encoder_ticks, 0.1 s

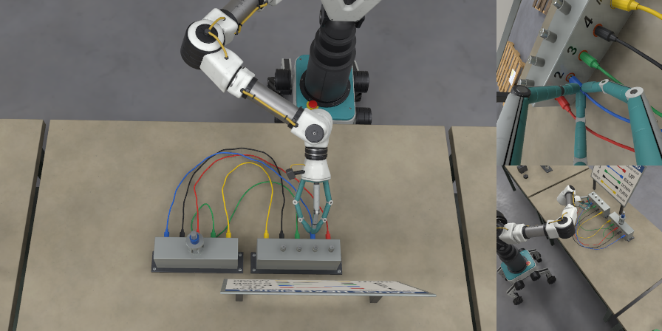R joints 113 39 -109 102 -131 59 79, 759 -118 58, 75 2 -66, -66 -1 -75, 3, tips 0 -6 197, 7 7 199, -6 6 199. Torso joints 222. Base. Camera 1355 -315 1703, -43 1 -90, -2 100 2
3336,2488,804,3211,554,2720,2949,3,0,-6,197,7,7,199,-6,6,199,222,0,0,2048

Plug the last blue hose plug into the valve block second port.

3333,2481,806,3186,559,2709,2935,11,0,6,193,-13,-7,189,13,-8,190,222,0,0,2048
